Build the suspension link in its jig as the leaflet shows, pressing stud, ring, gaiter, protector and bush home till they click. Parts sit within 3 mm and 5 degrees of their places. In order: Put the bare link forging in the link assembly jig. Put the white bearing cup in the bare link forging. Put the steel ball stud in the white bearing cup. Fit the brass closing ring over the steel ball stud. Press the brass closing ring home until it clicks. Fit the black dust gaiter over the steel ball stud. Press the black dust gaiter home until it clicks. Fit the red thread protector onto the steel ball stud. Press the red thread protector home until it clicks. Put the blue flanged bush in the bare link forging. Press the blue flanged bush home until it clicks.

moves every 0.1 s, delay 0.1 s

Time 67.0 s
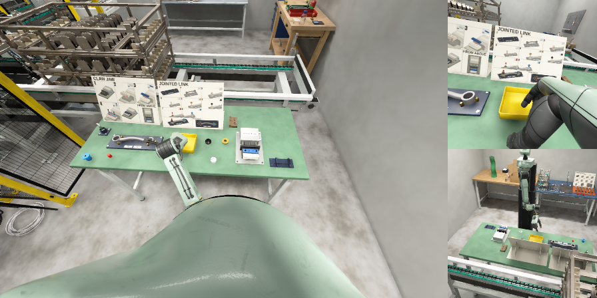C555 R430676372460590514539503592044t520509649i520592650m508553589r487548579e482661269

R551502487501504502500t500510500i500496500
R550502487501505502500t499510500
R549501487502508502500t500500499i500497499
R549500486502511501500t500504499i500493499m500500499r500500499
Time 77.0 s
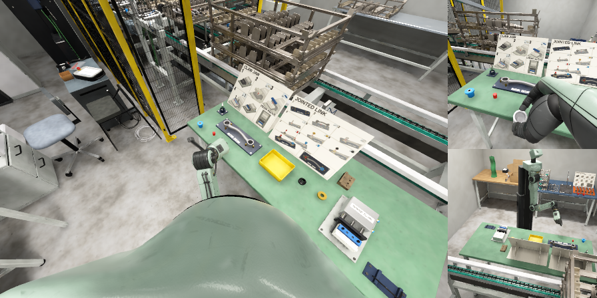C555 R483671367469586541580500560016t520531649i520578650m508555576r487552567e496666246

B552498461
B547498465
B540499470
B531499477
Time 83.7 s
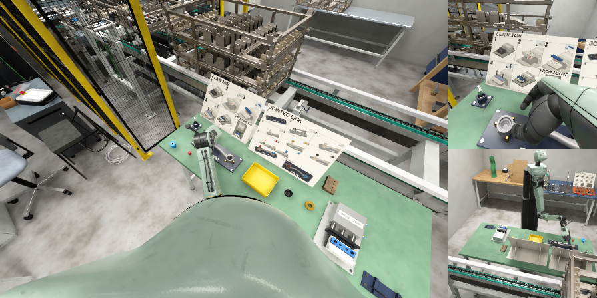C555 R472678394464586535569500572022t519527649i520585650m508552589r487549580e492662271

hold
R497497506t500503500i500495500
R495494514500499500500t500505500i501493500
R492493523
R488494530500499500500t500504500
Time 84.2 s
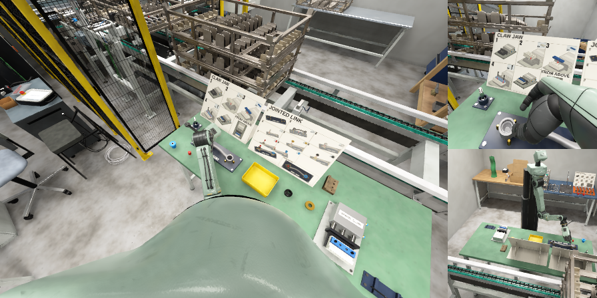C555 R471676397463586535569500573018t519530649i520581651m508552589r487549580e491661274

R485493538500498500500t500502500i500496499
R484493543t501505499i501493498m500500498r500500498
R484493543501498500500t500502500i499500500m500500501r500499500
R484493541r500500501
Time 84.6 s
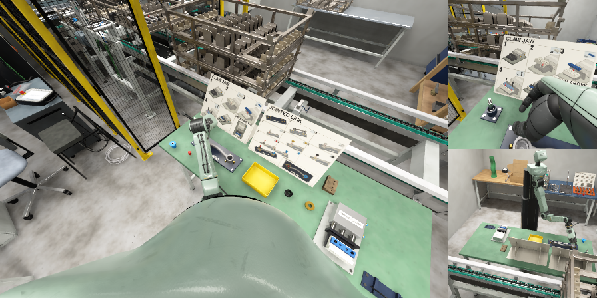C555 R465673413463587533567500574010t520534648i521575650m508552589r487549579e487654289

R487493535501499500500i499503501r500500501
R490494527i500501500
R493496519
R495498513
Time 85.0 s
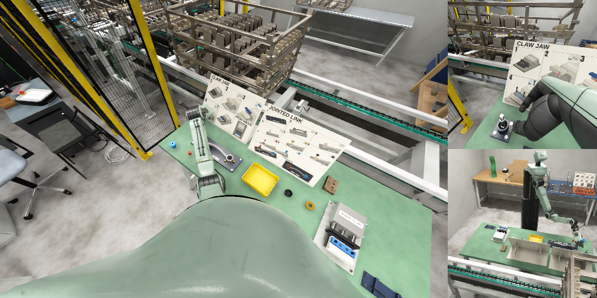C555 R459671429462586533565500576011t520535649i520578650m508552590r487548580e484644303

R498499507
R500500502500500500500
R500499500
hold
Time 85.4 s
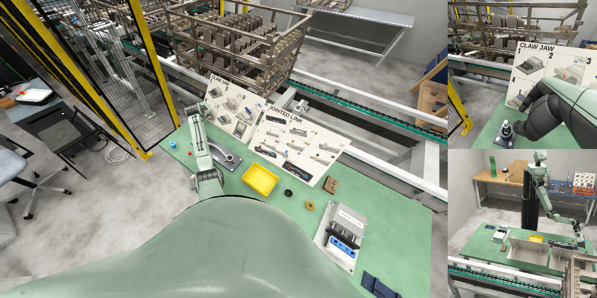C555 R458670433462586533565500576011t520535649i521578650m508552590r487548580e483642306

R499501500
R497506502
R494512505
R490518507
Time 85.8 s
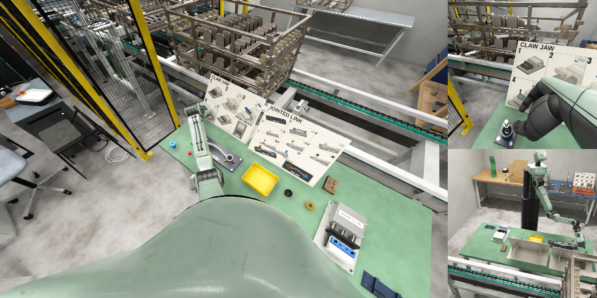C555 R457671433462586533565500576011t520535649i521578650m508552590r487548580e482641307

R488523508
R488524508
R490522508
R493517507501500500500
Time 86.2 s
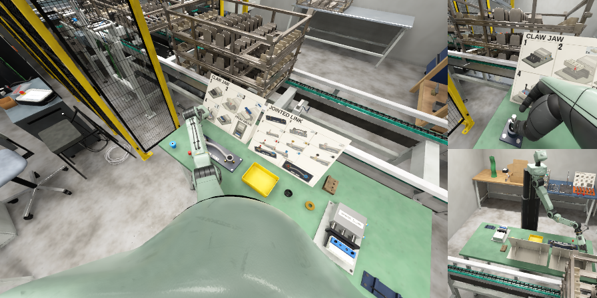C555 R452681436462586533565500576011t520535649i521578650m508552590r487548580e480639309

R495511504
R498505502
hold
R500500499
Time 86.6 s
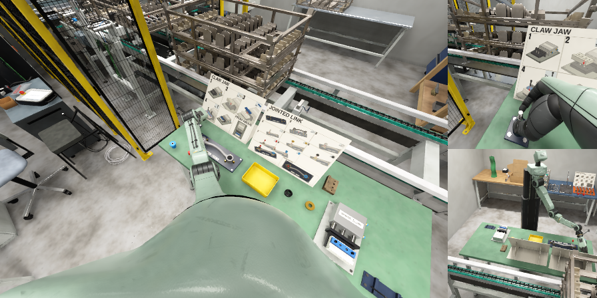C555 R450686439462586533565500576011t520535649i521578650m508552590r487548580e478636311

Rt500502500i500498500
Rt500505500i500495500
Rt500505500
Rt500505500i501495500
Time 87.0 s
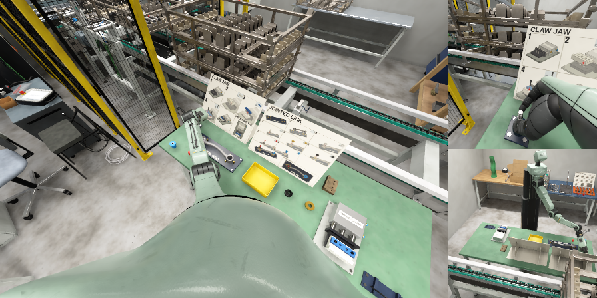C555 R450686439462586533565499576008t520537649i521576650m508552590r487548580e478636311

Rt500504500i501495500
Rt500504500i501495500
Rt499500500i500498500
Rt500507498i500494498m500500498r500500499
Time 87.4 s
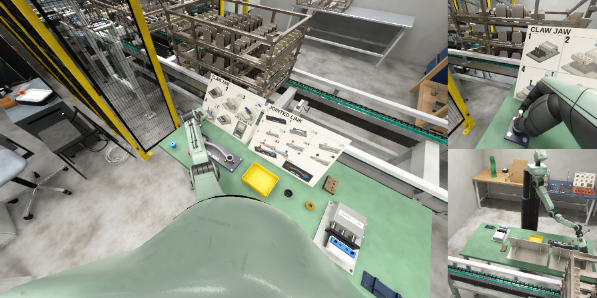C555 R450686439462586533565499576001t520541649i522571651m508552590r487548580e478636311

Rt501513495i502488495m500499496r500500496
Rt502519493i503483493
R500499500m500500496r500500496
R500494500t502518494i503482494m500500496r500500497
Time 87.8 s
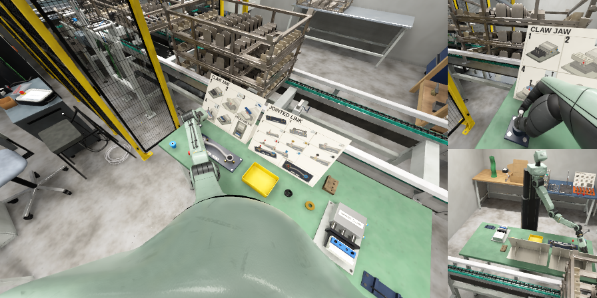C555 R450686439462586533565500576000t520543648i522569650m508551587r487549576e478636311

R500487500m500500496r500500497
R500480500t502514496i502485495m500500496r500501497
R500477500t503509498i501492497m501500496r500501497
R500479500t503511497i501490496m501500496r500501497
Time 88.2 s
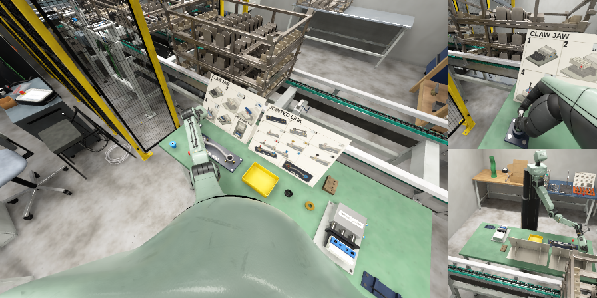C555 R450681439462586534565499576000t519543648i522569650m508552582r487549573e478637311

R500483500t503513496i502488496m500500496r500501497
R500491500t503515495i502485495m500501497r500501497
Rt503517494i502483494r500501498
Rt504519493i503481492m500502499r500501499
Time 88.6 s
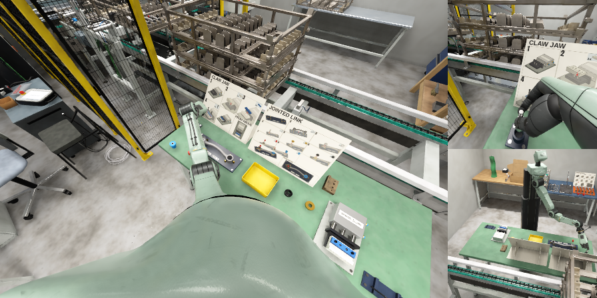C555 R450674439462586534565499576000t519543648i522569650m508552577r487550569e478636312

hold
R500498500t504520493i504480492
R501493499i503481493
R501486498
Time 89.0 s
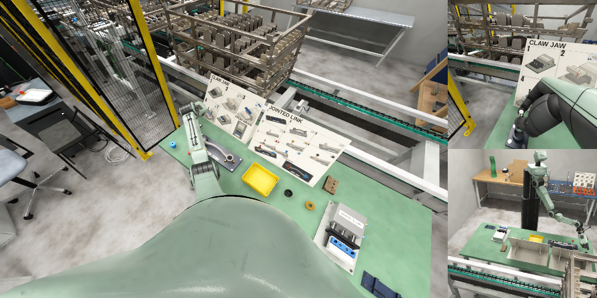C555 R450674439462586533565500576000t519543648i522569650m508554576r487551568e478636312

R503482494
R506481488
R511486479
R514492472
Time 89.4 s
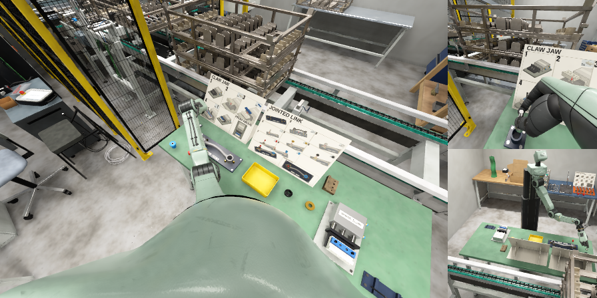C555 R451667436462586534565499576000t519544648i522569650m508554576r487551568e479638310

R518498464
R521499459500501500500
R522500458
R521501458499501500500
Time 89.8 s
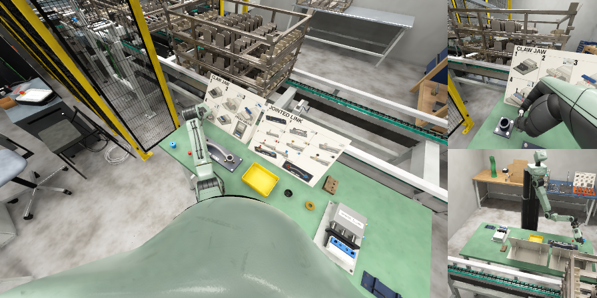C555 R459665420462586534566499575000t519544648i522569650m508554576r487551568e484649297

R520503460
R518505464
R515509471499501500500
R511512478
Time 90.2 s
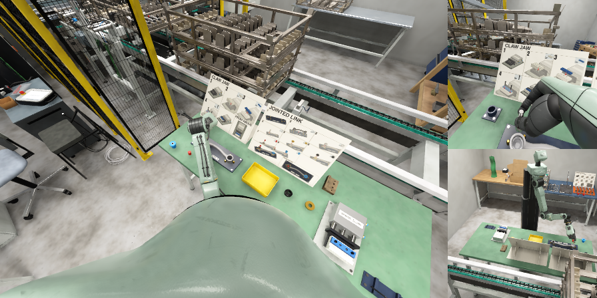C555 R467666403462586535567499575000t519544648i522569650m508554576r487551568e489657283

R507512485
R505509490
R502505495
hold
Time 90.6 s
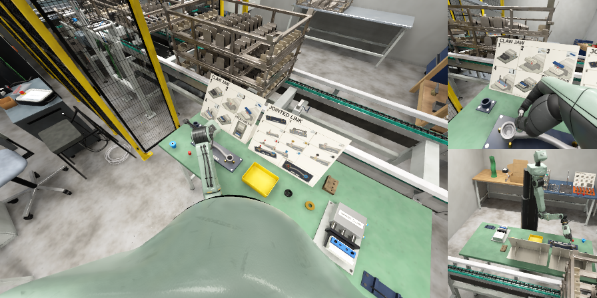C555 R471671395463586534567500574000t519544648i522569650m508554576r487551568e491661274

hold
hold
R496502504
R491504508
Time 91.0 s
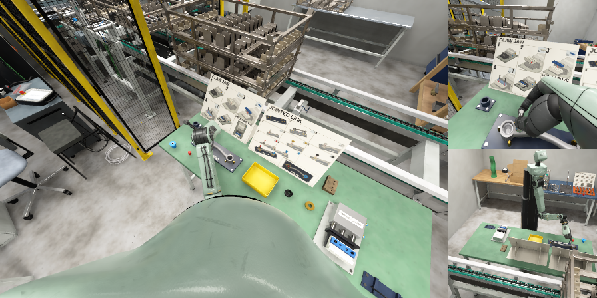C555 R471671395463586534567500574000t519544648i522569650m508554576r487551568e491661274

R486505511
R485506512
R489508510
R493510505
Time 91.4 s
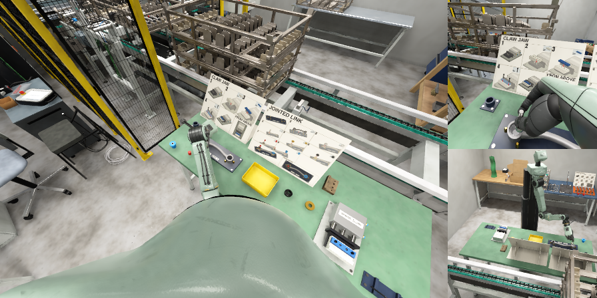C555 R466674400463586534567500574000t519544648i522569650m508554576r487551568e489659278

R497511501t505520493
R500510500
R501510500
R500509500
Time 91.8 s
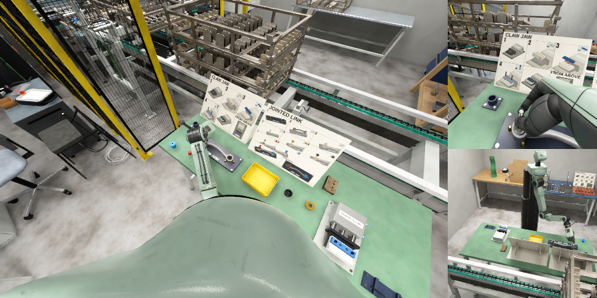C555 R464678401463586534567500574000t519544648i522569650m508554576r487551568e489659278

R500508500
R500507500
hold
R500502499
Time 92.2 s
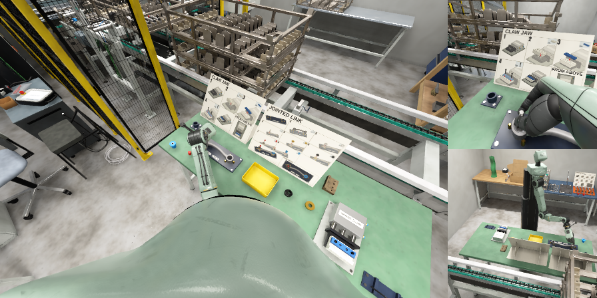C555 R464682401463586535567499574000t521544648i522568650m508554576r487551568e489659277

hold
R500502500
Rt504523491i504477490
R500505500t505534485i507466483
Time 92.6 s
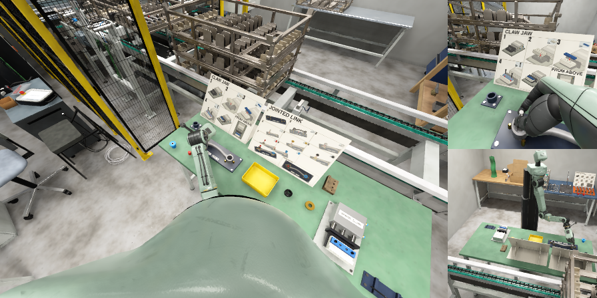C555 R464682401463586535567499574000t521544648i522568650m508554576r487551568e489660277

R500507500t505535484i507465482
R500510499t505535483
R500512499
R500514500
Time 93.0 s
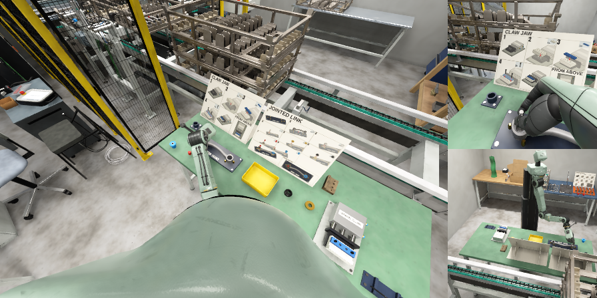C555 R464682402463586535567499574000t521545648i522568650m508554576r487551568e489660277

R500515500
Rt503535483i507465481
R500516500
hold
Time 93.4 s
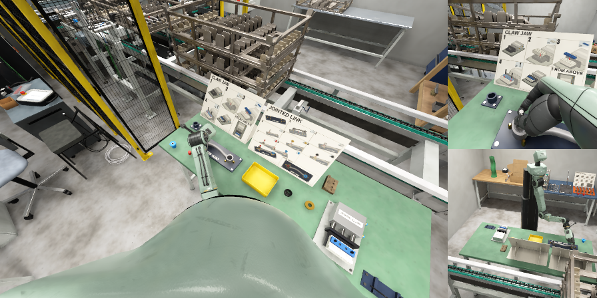C555 R463683403462585536567498574000t521545648i522567650m508554576r487551568e489660277

hold
R500513499t502527489i505473488
R500510499t501509497i502490497
R500507500t500499500i500501500
R500505500
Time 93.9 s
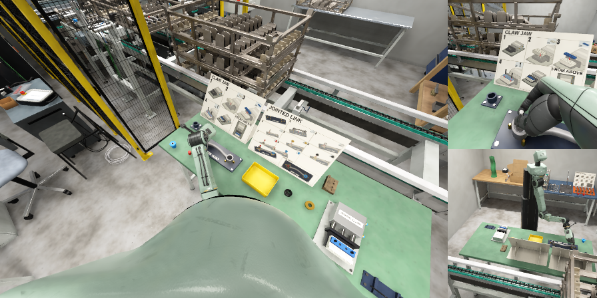C555 R464683402462586536567499574000t521545648i522568650m508554576r487551568e489660277

R500502500
R500498500t500500499i500500499
R500497500t500498499i500502499
Rt499494500i499506500m500499503r500499503
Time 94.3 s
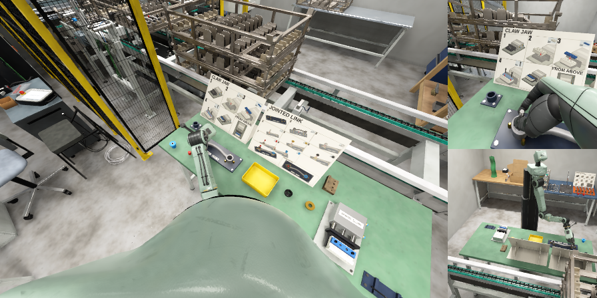C555 R464683401463586534567500574001t521542648i522570650m508554576r487551568e489660276

Rt498493500i498507500m500498505r500498507
Rt499495501i499504501m500499509r500497508
R500498500t499498501m500501506r500499507
R503493497500501500500m500500504r500500505
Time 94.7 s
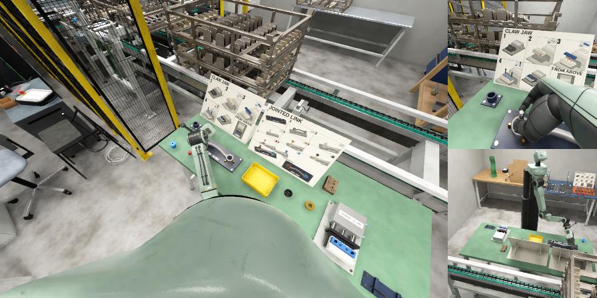C555 R464682401463586534567500574010t520536648i521577650m508552581r487549574e489660277

R506487494m499500503r500500503
R511480490500502500500
R515476486500502500500t500499500i500501500m500500503r500500501
R521480481500503500500t500496500i499505500
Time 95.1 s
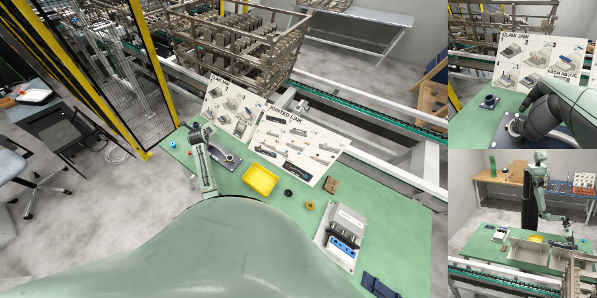C555 R467677399463586535569499572010t520535649i521577650m508553587r487548579e490660276

R528487477500503500500t500492500i499508500m500500502
R534495472499504500500t500490500i499510500
R538501468499505500500t500489500i499511500
R539502468500506500500
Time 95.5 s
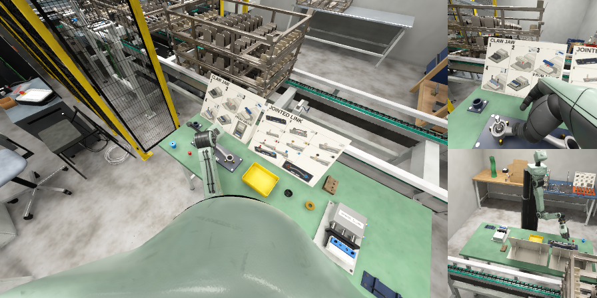C555 R478670388465586537573500569021t520528649i520584650m508553589r487549580e493663268

R540503468499507499500
R540503468499509499500
R539503468499512500500
R538503469499515500500
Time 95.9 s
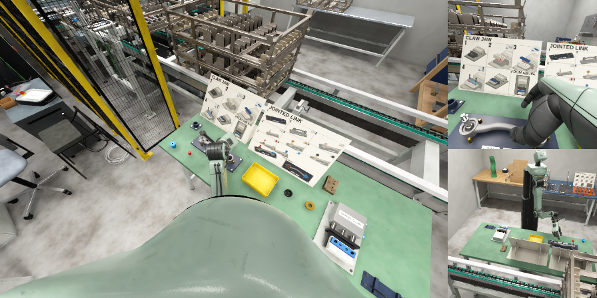C555 R496671374470586541580500561032t520521649i519592650m508553589r487549580e497665254

R538503472499517499500
R539503474499518499500
R541502476500518499500
R544503478499517499500
